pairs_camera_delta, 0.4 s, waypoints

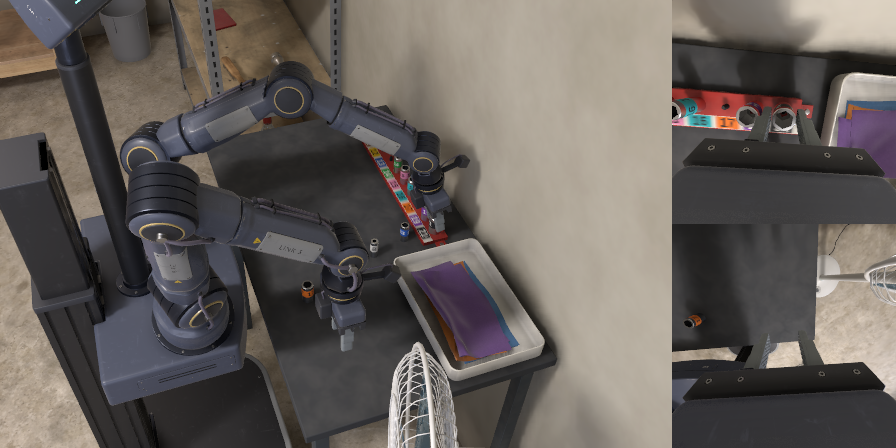R 11 199 1300, 0 71 70, 32 67 -68, 40. L 234 -9 1682, 21 64 74, 33 66 -67, 35. Base. Camera 1225, 0 -71 -70

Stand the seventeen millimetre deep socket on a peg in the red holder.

R: position x=+0 y=+0 z=+0 | L: position x=-2 y=-25 z=-26 | base forward=+0 left=+0 turn_left=+0.0
